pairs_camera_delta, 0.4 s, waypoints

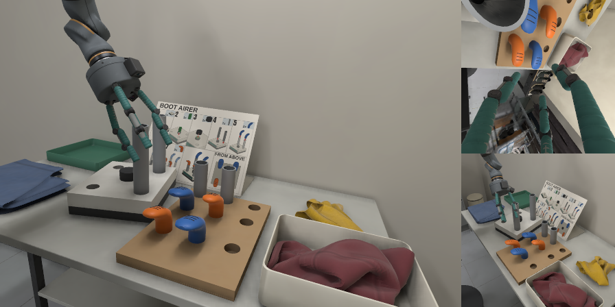R -178 -16 616, 49 87 -5, 67 -34 66, 79. Base. Camera 430, 8 -95 -30

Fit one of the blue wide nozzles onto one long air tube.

position x=+31 y=+37 z=-5 rotation rx=+0.9 ry=+13.9 rz=+20.7 | base forward=+0 left=+0 turn_left=+0.0
